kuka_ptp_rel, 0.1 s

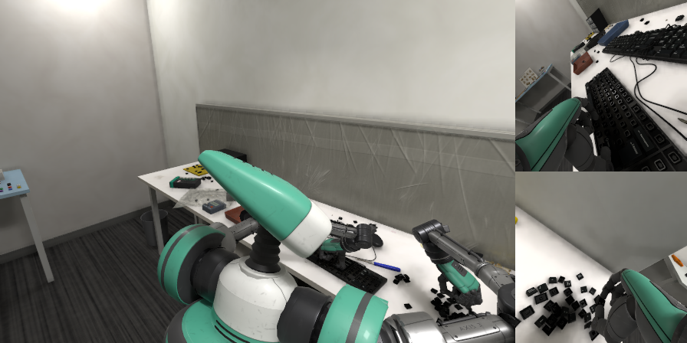R joints 129 56 -112 95 76 -111 136, 554 -376 84, 1 1 -100, -22 -98 -1, 4, tips 18 33 106, 19 59 108, 6 44 64, -10 42 58, -22 41 52. L joints 111 -2 -101 66 70 -115 140, 588 12 27, 2 10 -100, -23 -97 -10, 33, tips 15 -14 110, 15 -80 111, 6 -43 74, -10 -40 66, -21 -39 59. Torso joints 107. Base. Camera -270 -272 702, 76 56 -33, 59 -81 -1

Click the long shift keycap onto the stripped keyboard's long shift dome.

R: PTP_REL {A1 -0.03, A2 -0.12, A3 0.00, A4 -0.09, A5 0.02, A6 -0.02, A7 0.02}
R: GRIP(0.2)
L: PTP_REL {A1 -0.48, A2 0.05, A3 -0.24, A4 -0.17, A5 -0.30, A6 0.44, A7 0.03}
L: GRIP(33.7)
